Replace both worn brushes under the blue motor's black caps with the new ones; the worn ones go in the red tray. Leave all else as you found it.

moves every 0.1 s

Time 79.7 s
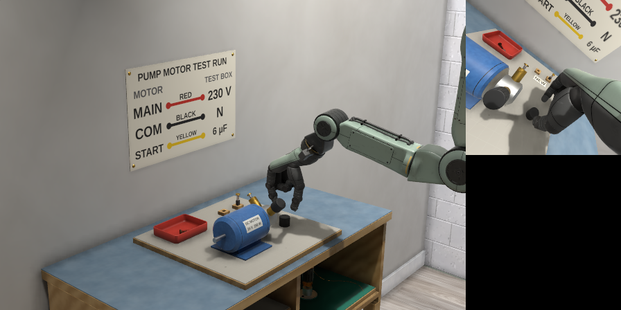C517 R535663668500600500425500566024t519526649i520586650m508552590r487548580e628615600

hold
R500509500
R500518501
R500520500501500501500
R500518500
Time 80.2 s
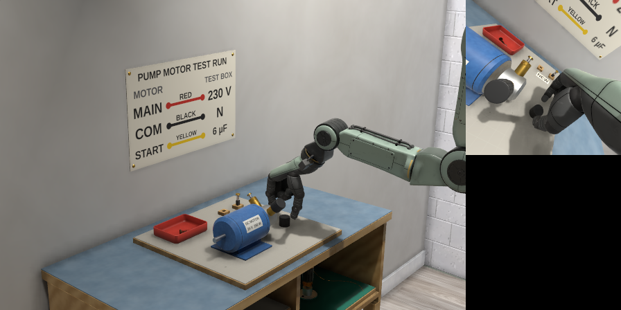C517 R535670668500600500425500566024t519526649i520586650m508552590r487548580e629615600

R501516500
R500512500500500500500
R500507500
hold
hold
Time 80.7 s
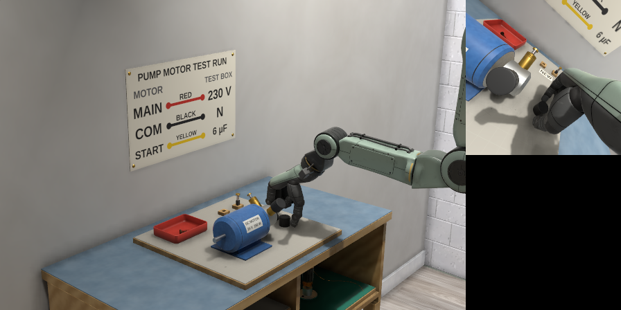C517 R535674668500600500425500566024t519526649i520586650m508552590r487548580e629615600

hold
Rt500505500i500498500
Rt500507500i500496500
hold
Rt500505500i500496500
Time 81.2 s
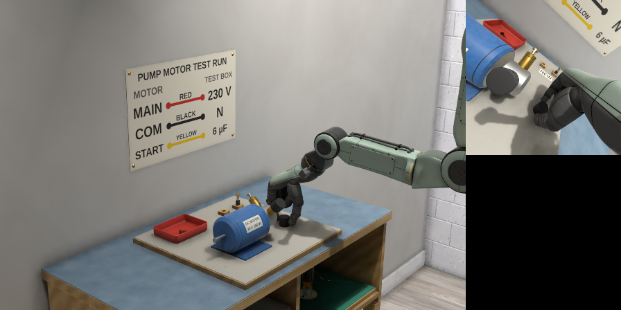C517 R535674668500600500425500566016t519533649i520583650m508552589r487548580e629615600

Rt500504500i500496500
Rt500504500i500496500
Rt500504500i500496500
Rt500502499i500498499
Rt501506498i501494498m500500497r500501498
Rt501510497i501490498m500499496r500500496
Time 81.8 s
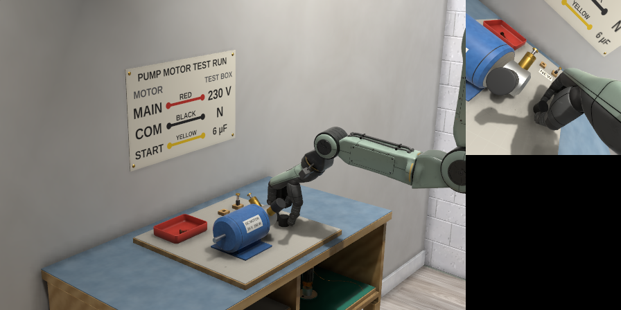C517 R535674668500600500425500566012t519535649i520580650m508552589r487548580e629615600

R499488500i501491498m500500496
R499466500m500500496r500500496
R495455502497498497500i501491498m500500496r500500497
R489458505492495493500m500500496r500500497
R484466508488492490500m500500496r500501497
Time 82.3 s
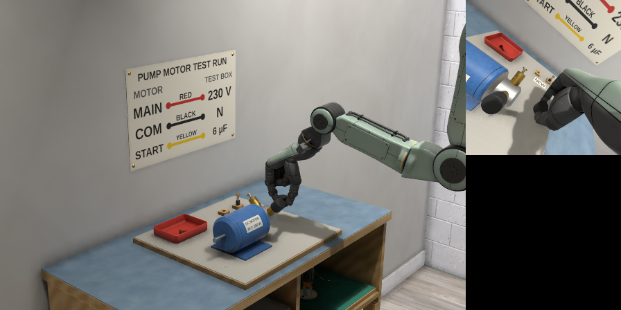C517 R533658669504600496423506563010t519536648i520579650m508552582r487548573e623614604

R481473510486489489500
R479477509485487489500m500500496r500501497
R477480506484485489500
R475482504484484490500m500501498r500501497
R474487502485485492500
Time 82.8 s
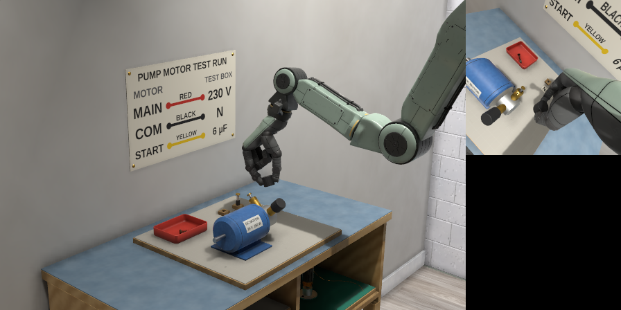C517 R522646672528592473414537536010t519536648i520579650m509553577r487550569e597605627

R474492500486486494500
R476495498487488495500m500501499r500501499
R479496497489491496500
R481498497490492497500
R482499497490492498500
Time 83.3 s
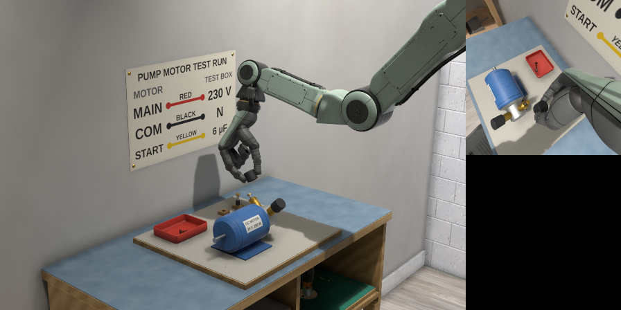C517 R510643670545580461414551507011t519536648i520579650m508554576r487551567e578590641

R485500496491493498500
R488503496493495499500
R490504496494496499500
R491503496493496499500
R495505494494497499500
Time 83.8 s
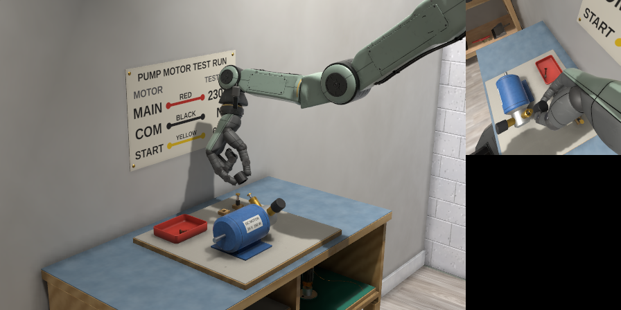C517 R504643667553572454417554490011t519536648i520579650m508554576r487551567e567575649

R503512490
R509516489
R507510493
R502502498
R500500500
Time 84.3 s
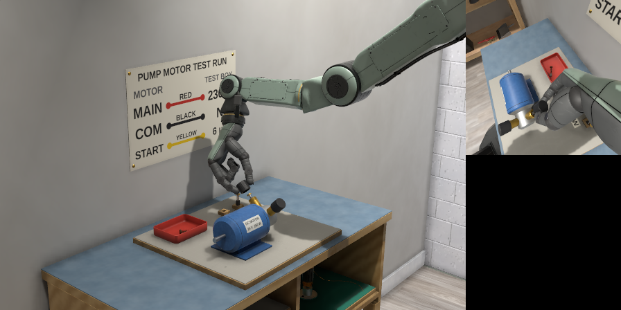C517 R506648663553571453417554487011t519536648i520579650m508554576r487551567e568578647

R500501500500499500500
R500500500
hold
hold
R505505496
